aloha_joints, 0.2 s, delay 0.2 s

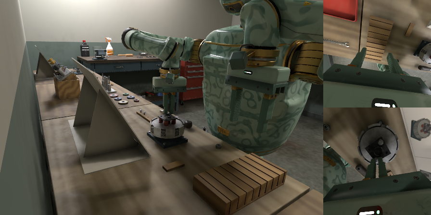R joints 114 29 -98 128 -114 98 -2, 369 -79 98, 0 1 -100, 94 -33 0, 9. L joints 120 64 -88 132 148 -120 -70, 384 255 178, 1 0 -100, 0 -100 0, 60. Torso joints 234. Base. Camera 764 516 342, -50 -81 -31, -86 52 2
[2.091, 1.120, -1.543, 2.297, 2.576, -2.097, -1.227, 0.55, 1.982, 0.505, -1.707, 2.236, -1.989, 1.714, -0.043, 0.08, 0.234, 0.000, 0.000, 0.000]

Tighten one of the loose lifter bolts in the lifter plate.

[2.090, 1.118, -1.544, 2.296, 2.575, -2.097, -1.226, 0.55, 1.901, 0.509, -1.625, 2.241, -2.066, 1.812, 0.687, 0.00, 0.234, 0.000, 0.000, 0.000]
